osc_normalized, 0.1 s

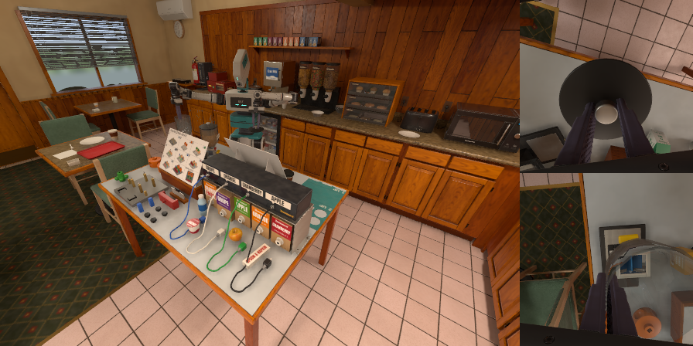R 466 -453 336, 0 0 -100, 62 78 0, 4. L 372 198 277, 21 0 -98, 1 100 0, 31. Base. Camera 2114 615 900, -84 -18 -52, -22 98 1

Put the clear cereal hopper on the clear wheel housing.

[0.000, 0.000, 0.000, 0.000, 0.000, 0.000, 0.66, 0.000, 0.000, 0.000, 0.000, 0.000, 0.000, 0.68, 0.000, 0.000, 0.000]
